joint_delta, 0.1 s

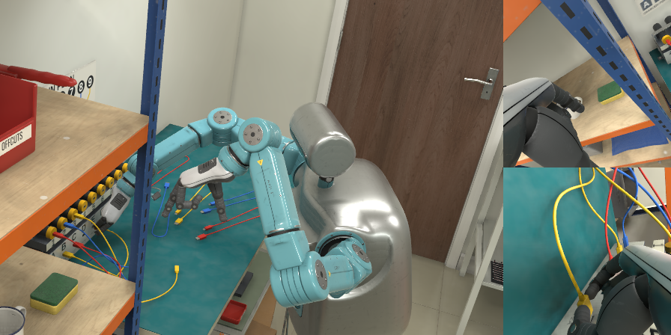R joints 115 38 -119 79 99 -27 -44, 705 -214 816, 47 -24 -85, 31 95 -10, 4, tips 18 33 106, 18 60 108, 7 45 62. L joints 139 52 -62 95 90 -115 43, 474 300 1210, 0 0 -100, -100 0 0, 72, tips 15 12 123, 16 -105 124, 6 -44 74. Torso joints 167. Base. Camera 565 1471 1938, -14 -88 -46, -99 9 14

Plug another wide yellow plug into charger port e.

R492499508485511497482496t501512494i503486492m500500499 L500499500499500500500501t500500500i500500500m500500500 B500500500
